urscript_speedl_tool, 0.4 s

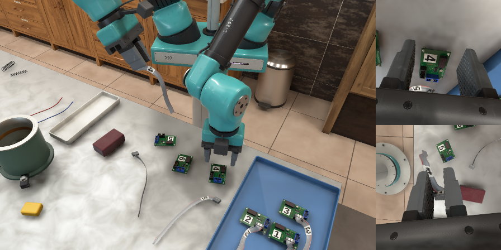R -116 349 594, 48 86 -18, -31 -3 -95, 16. L 79 558 478, 0 100 0, 98 0 -20, 54. Camera 1395, -1 68 73, 100 1 0

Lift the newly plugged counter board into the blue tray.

speedl(in_tool([0.041, 0.019, -0.037, 0.14, 0.20, -0.37]), a=5) # right
rq_move(236) # right
speedl(in_tool([0.000, 0.000, 0.000, 0.00, 0.00, 0.00]), a=5) # left
rq_move(109) # left
